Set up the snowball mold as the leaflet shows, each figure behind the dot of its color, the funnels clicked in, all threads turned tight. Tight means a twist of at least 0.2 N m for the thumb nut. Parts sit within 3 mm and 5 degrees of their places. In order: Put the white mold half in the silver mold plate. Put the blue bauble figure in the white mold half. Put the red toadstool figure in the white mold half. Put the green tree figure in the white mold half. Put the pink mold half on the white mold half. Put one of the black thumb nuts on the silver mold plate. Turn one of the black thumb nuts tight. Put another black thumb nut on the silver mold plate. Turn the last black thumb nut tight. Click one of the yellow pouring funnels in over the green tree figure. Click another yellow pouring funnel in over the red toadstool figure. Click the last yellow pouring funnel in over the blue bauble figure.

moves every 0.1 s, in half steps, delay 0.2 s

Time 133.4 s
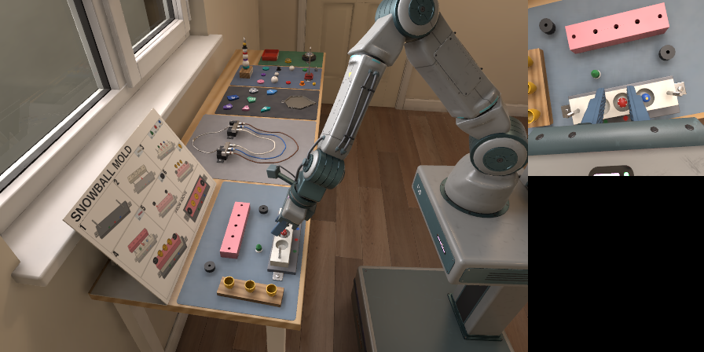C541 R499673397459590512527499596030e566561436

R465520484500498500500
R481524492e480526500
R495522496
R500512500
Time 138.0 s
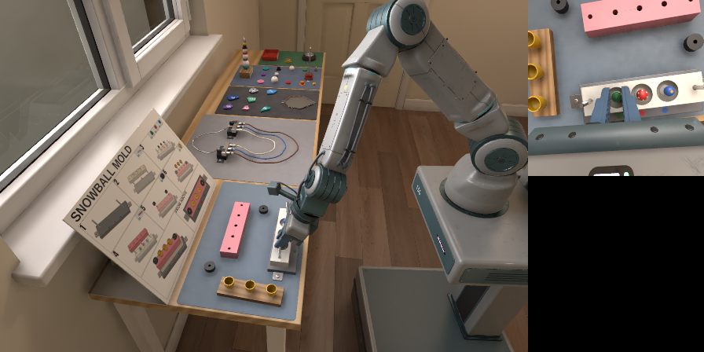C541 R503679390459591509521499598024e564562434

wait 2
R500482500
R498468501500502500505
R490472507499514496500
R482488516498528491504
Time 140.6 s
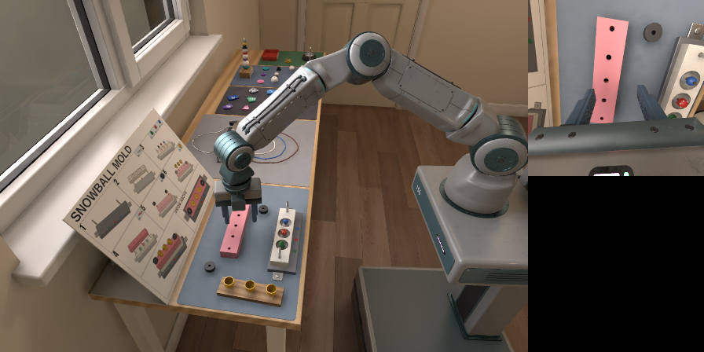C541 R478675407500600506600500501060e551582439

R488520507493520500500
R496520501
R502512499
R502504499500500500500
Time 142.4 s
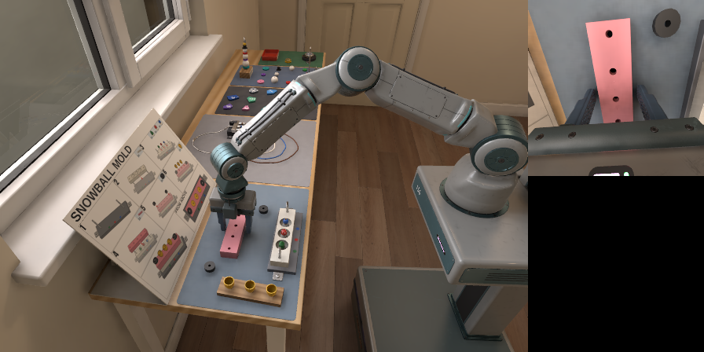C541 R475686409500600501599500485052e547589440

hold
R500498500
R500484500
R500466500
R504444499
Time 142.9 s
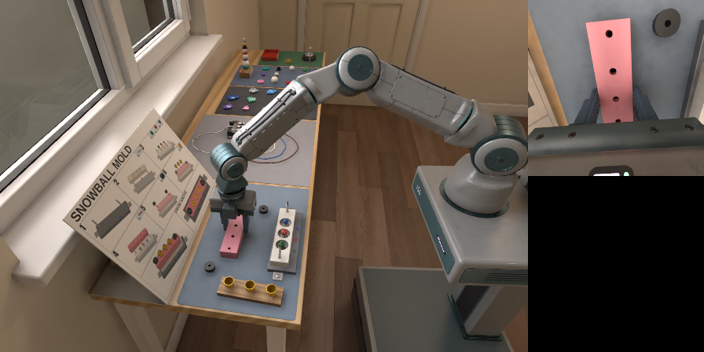C541 R475685409500600501599500485044e548589440

R510430497
R527422492
R545426486
R565444480500502500500e544438512
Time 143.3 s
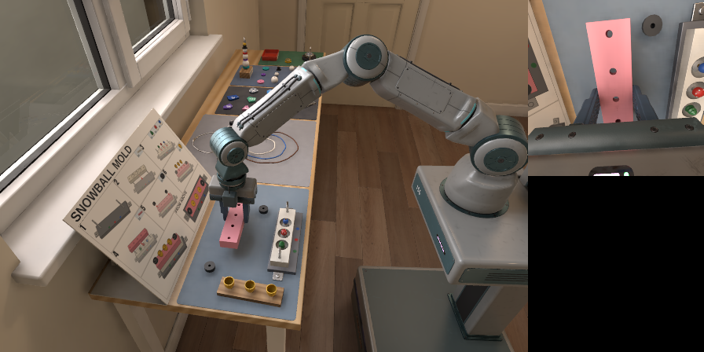C541 R479670407500600501599501485044e552580440

R582466476
R589484475
R589494475
R577502479
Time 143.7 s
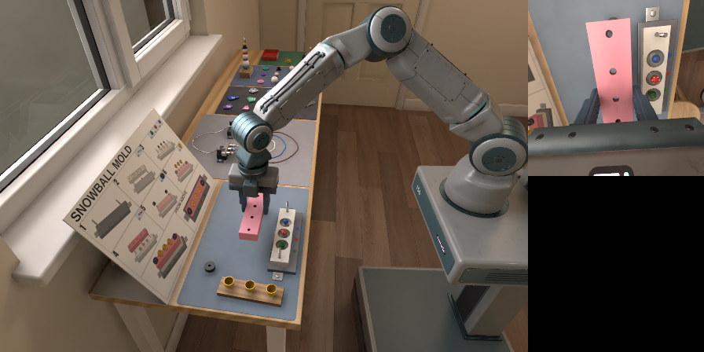C541 R494663403499600501599501484044e563566442

R562506483
R536514491
R512518499
R500512500
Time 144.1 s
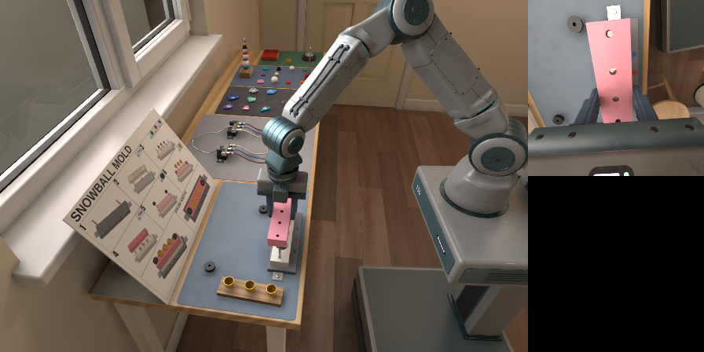C541 R507665399499600501599501484044e569560441

hold
hold
hold
R498506501
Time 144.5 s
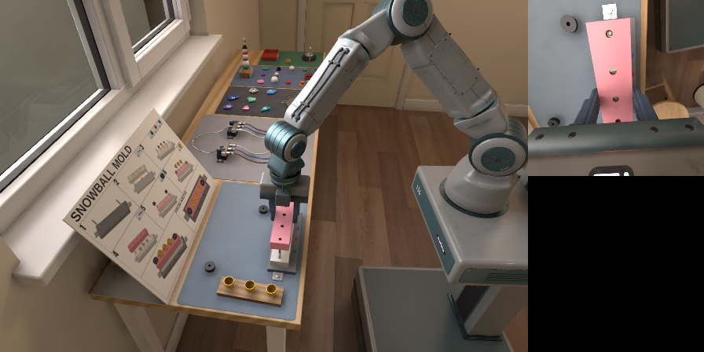C541 R507667399500600501599500484044e568560441

R500510503
R500514503
R500514500
hold
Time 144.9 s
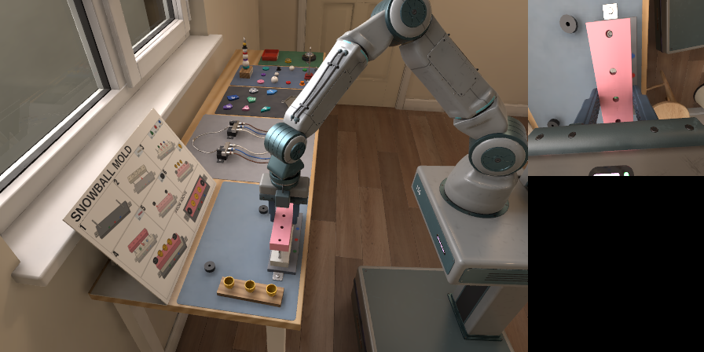C541 R507669400500600501599500484044e567561441

hold
hold
R501512502
R500528500
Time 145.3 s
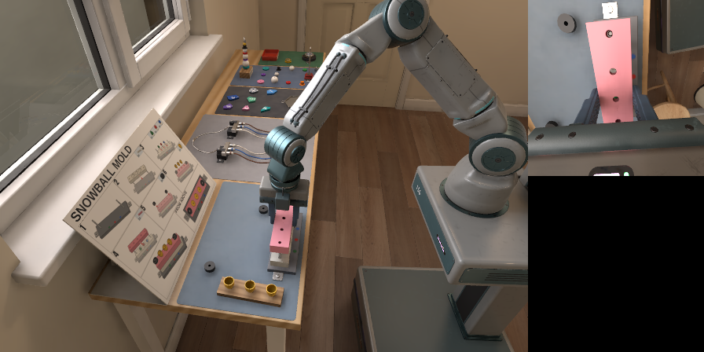C541 R507670399500600501599500484044e567562441

R500534500
R500530500502502499500
R500522500
R500514500500500500500
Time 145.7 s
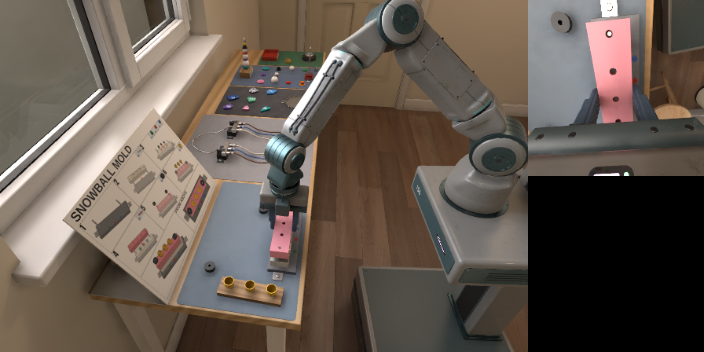C541 R507676400500600501599500484044e564565440

R501506502
R501502502
hold
hold
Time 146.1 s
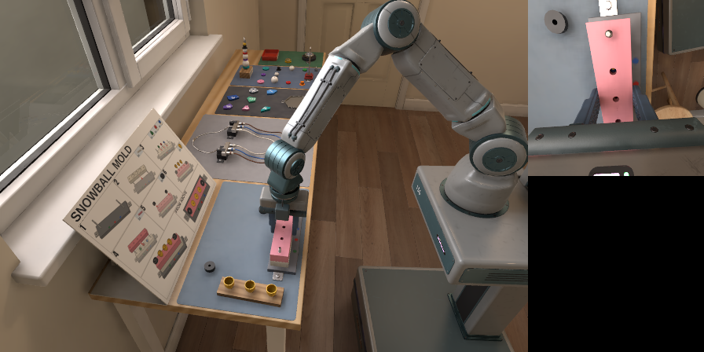C541 R507678400500600501599500484044e563565440

R500500500500500500510
R500500500500500500509
hold
hold
R500492500
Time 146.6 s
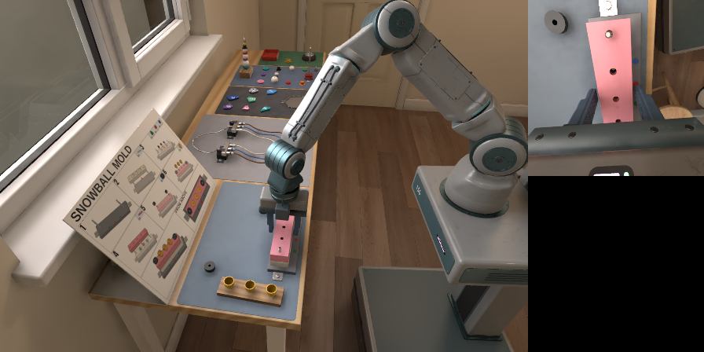C541 R507678400500600501599500484053e563565440

R500474500
R496460508500492500497
R490452520500478500500e517490525
R483460533500470500497
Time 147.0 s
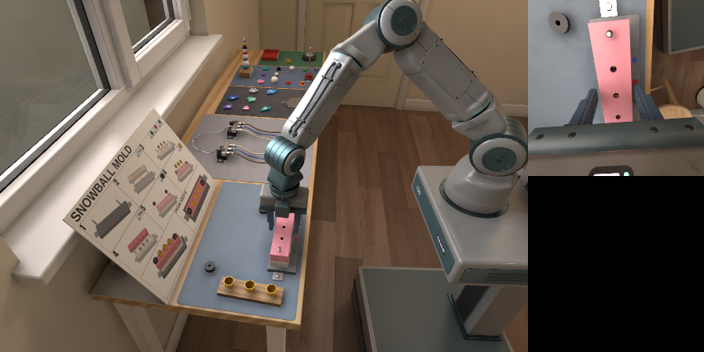C541 R507674400500600501599500486050e565563441

R478474547500466500500
R473486553500466500497
R471494557500466500500
R471500557500466500497
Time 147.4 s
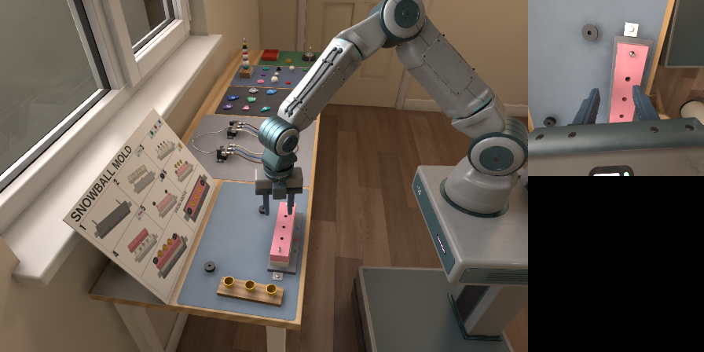C541 R502667409500600501599500510044e567564449

R472508556500466500500
R474520552500466500500
R478534547500466500500
R482544536500466500500
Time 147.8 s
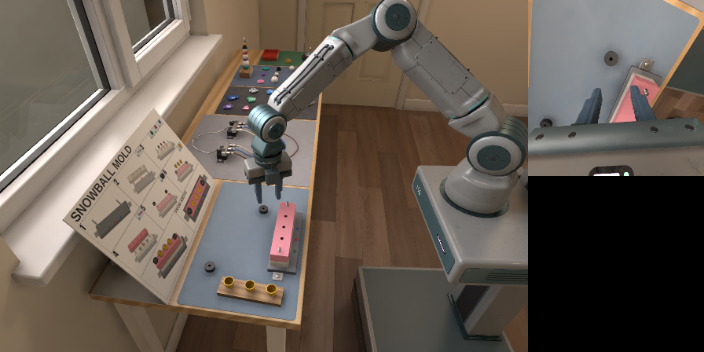C541 R496669421500600501594500535041e566570456

R489550521501468502500
R494546509501476502500
R500536503e489524508
R500520500
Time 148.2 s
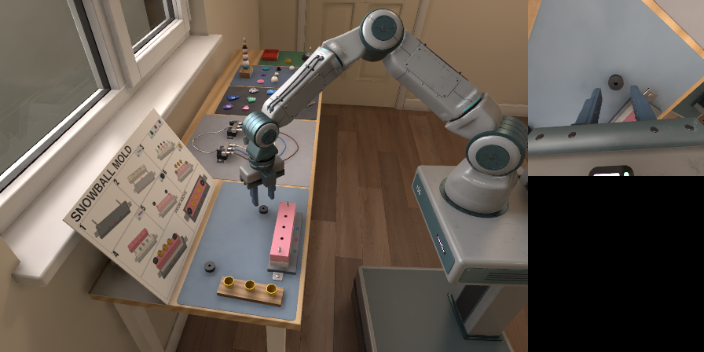C541 R493680427500600501583499556041e562577460

R500508500
hold
hold
hold
